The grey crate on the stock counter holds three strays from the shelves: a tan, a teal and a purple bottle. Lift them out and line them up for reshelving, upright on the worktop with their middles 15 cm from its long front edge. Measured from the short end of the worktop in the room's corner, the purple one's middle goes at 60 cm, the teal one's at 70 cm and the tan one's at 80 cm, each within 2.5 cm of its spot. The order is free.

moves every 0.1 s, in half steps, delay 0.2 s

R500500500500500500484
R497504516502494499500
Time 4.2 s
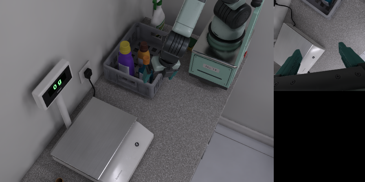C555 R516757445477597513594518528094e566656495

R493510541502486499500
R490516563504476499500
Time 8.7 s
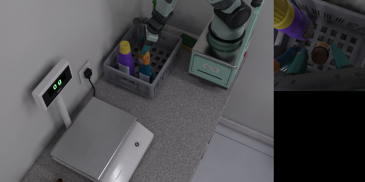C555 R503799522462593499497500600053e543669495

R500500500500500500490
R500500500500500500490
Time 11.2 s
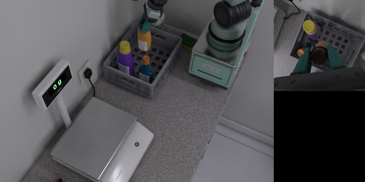C555 R503760517463593496491500600041e582649530

R501462478500494500500
R500462477500494500500
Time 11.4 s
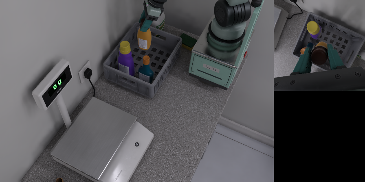C555 R504756515464593496489500599041e585648527

R500464477500494500500
R500462470499494503500e514504540
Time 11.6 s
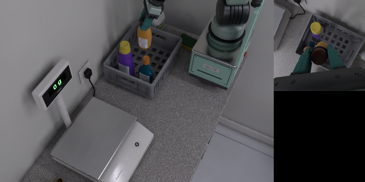C555 R504752512464593495487500599041e588648527

R503458442499490503500e505506543
R507456411500486500500e492506531
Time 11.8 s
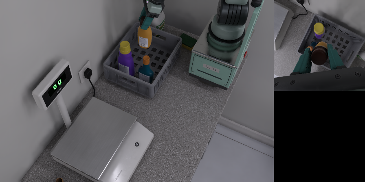C555 R504748510464593495485500599041e590648529

R508466391500484500500e475504509
R509480388498484501500e471500483
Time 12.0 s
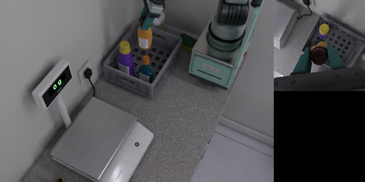C555 R504743503463593493481500598041e591648533

R509492395498484501500e473498465
R508500408500484500500e478496450
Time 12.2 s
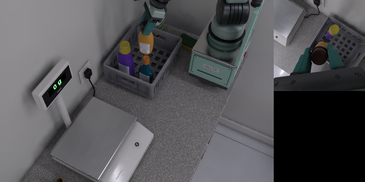C555 R505740491464593491475500597041e589649534

R507502417500486500500e484498444
R506504428500488500500e480500462
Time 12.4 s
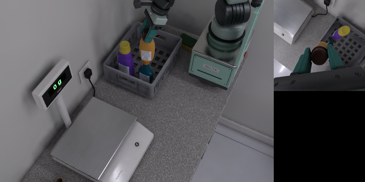C555 R506740480465593489470500595041e586648531

R506504434500490500500e466504489
R506506440500490500500e453510506
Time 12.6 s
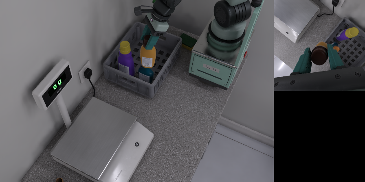C555 R507740472465593487465500594041e585648525

R507506436498490501500e441514508
R509512416498486501500e425520497
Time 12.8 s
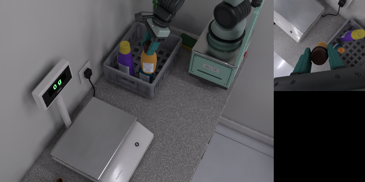C555 R507741466466593486462500593041e581648523

R510516397500484500500
R513520387500482500500
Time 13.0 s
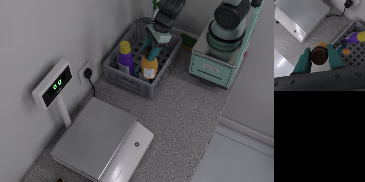C555 R508742459466593485459500591041e575650524

R516522384498480501500
R517526386497480499500
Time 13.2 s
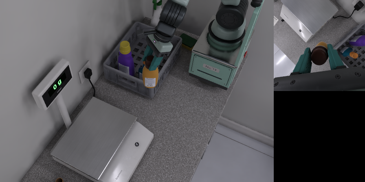C555 R509744447467593483453500588041e566652522

R517530386499482498500
R515536386500482500500
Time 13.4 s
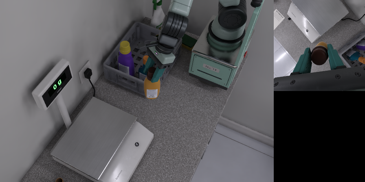C555 R510746435468593480447500585041e558656517

R515540393498482501500
R515548393498484501500
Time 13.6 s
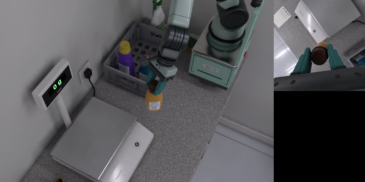C555 R512750423470593479442500581041e550661509

R511554400500484500500
R505564407500484500500
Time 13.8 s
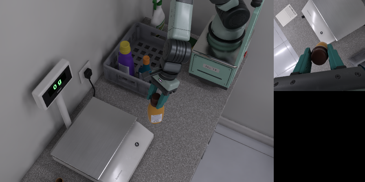C555 R513755412472593476436501577041e545666501

R498576416498486501500
R492588431498488501500
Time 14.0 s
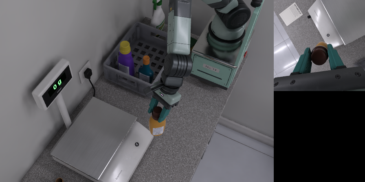C555 R514761401473593475432500573041e540672492

R489596445498490501500
R489604457500492500500
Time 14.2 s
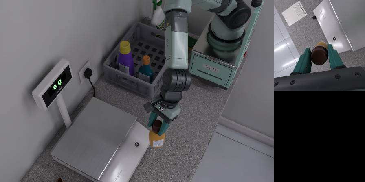C555 R514770393474593474429500570041e537680484

R494598470
R497580486
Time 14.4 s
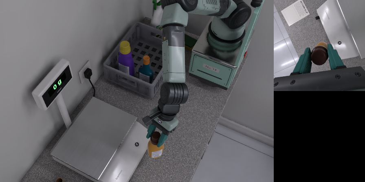C555 R513781387475593473426500568041e534688477

R499558496
R500528500
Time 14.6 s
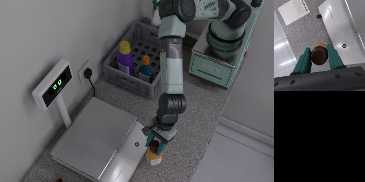C555 R512791384475593473426500567041e533695472

hold
hold
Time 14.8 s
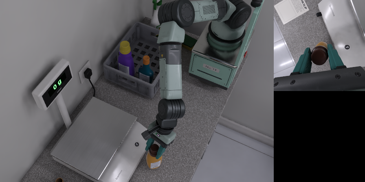C555 R512797384475593473426500567041e532698469

hold
hold
R498512501
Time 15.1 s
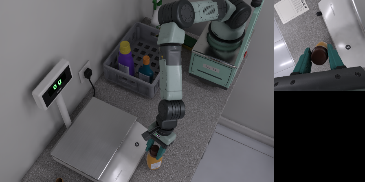C555 R512797384475593472426500567041e532699469

R496524501
R499526503500502500500
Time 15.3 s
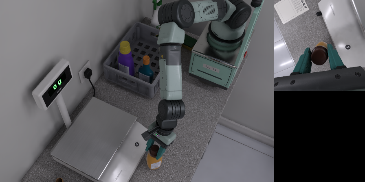C555 R512797384475593472426500567041e532699469

R498516501
R500508500
